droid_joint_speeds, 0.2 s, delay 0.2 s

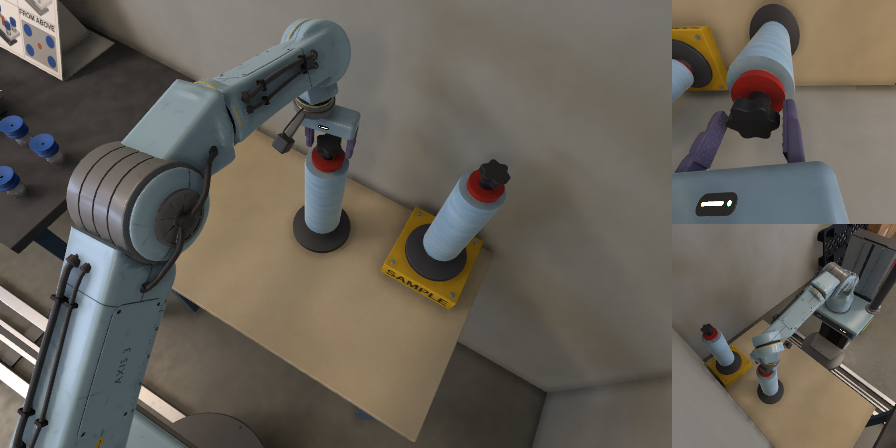R joints -13 50 -17 56 -14 90 -39, 713 66 1074, 0 -1 -100, -20 98 -1, 65. Torso joints 569. Camera 304 -171 1648, 43 18 -88, 50 -86 7

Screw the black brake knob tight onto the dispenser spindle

[0.29, -0.16, 0.50, 0.29, -0.34, -0.23, -1.80, 0.10, 0.000]
